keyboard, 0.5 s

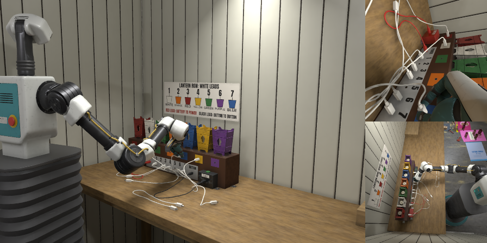R -12 406 1604, 43 78 46, -73 0 69, 0, tips 15 36 124, 16 56 125, 7 45 63, -10 43 56, -22 42 51. Base. Camera 530, 0 14 99, 100 0 0

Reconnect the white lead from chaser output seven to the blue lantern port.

> d2 w1
